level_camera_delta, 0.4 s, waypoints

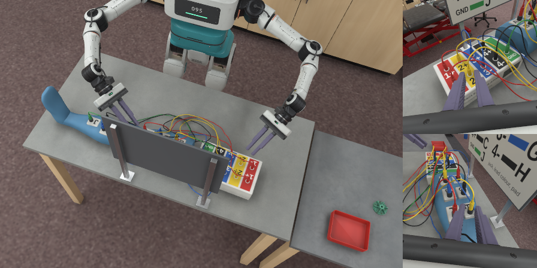R -176 1280 738, 62 53 -58, -68 0 -73, 22. L 311 1313 662, -62 57 -55, -66 0 75, 20. Base. Camera 1449, 7 87 48, 100 -8 0

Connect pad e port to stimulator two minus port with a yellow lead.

R475445551500499500518 L538425548500501500520 B500500500
